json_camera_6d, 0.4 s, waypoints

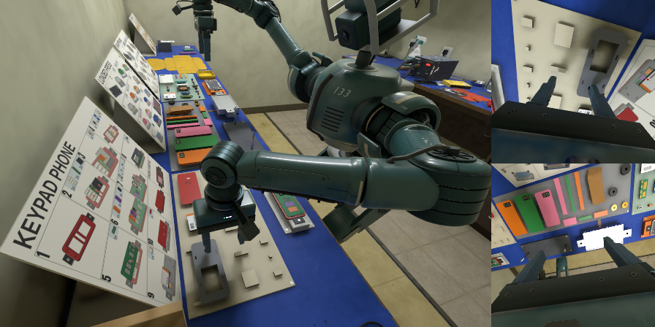R -151 -404 875, -5 81 59, -30 -58 76, 110. L -45 167 509, -5 80 60, -95 16 -28, 63. Base. Camera 480, 5 -80 -59
{"right": {"position": [-0.151, -0.404, 0.875], "rotation": [-0.953, 0.135, -0.270, -0.297, -0.578, 0.760], "gripper": 0.110}, "left": {"position": [-0.045, 0.167, 0.509], "rotation": [0.319, 0.583, -0.748, -0.947, 0.156, -0.282], "gripper": 0.063}, "base": [0.000, 0.000, 0.000]}

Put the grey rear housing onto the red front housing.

{"right": {"position": [-0.151, -0.404, 0.875], "rotation": [-0.953, 0.135, -0.270, -0.297, -0.578, 0.760], "gripper": 0.110}, "left": {"position": [-0.074, 0.199, 0.478], "rotation": [0.312, 0.579, -0.753, -0.948, 0.146, -0.281], "gripper": 0.063}, "base": [0.000, 0.000, 0.000]}
